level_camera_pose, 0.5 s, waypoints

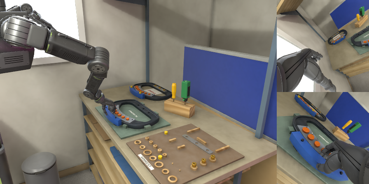R -190 552 1194, 2 100 5, 88 -4 48, 21, tips 13 23 104, 19 56 105, 5 56 105, -9 36 47, -18 35 42. L -597 109 1463, 1 100 0, -74 0 -67, 81, tips 13 10 103, 18 -89 104, 3 -90 105, -11 -90 102, -24 -88 86. Base. Camera 609, -1 33 94, 100 2 0
R453638548502600505588496548021t500500500i500500500m500500500r500500500l500500500 L351527616501600500426500433081t500500500i500500500m500500500r500500500l500500500 B500500500

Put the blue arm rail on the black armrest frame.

R453639548502600506588495548006t500502499i500498500m500497499l501499501
